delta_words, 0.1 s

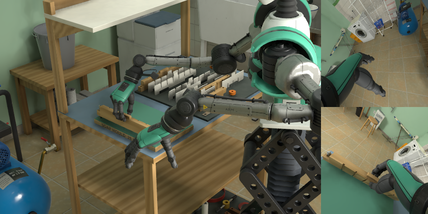R -164 946 1725, 1 100 2, -68 2 -73, 15, tips 15 31 124, 24 61 125, 6 61 125, -10 43 56, -22 41 51. L -44 764 1135, 0 100 0, 98 0 -22, 96, tips 15 12 123, 21 -106 124, 4 -106 125, -13 -107 122, -28 -104 102. Base. Camera 1833, -1 47 88, 100 3 0

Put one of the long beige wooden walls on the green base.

R down 13 tipaway 0 close 14t501519494i498490497m500491497r500499500l501500500 L right 0 B500500500
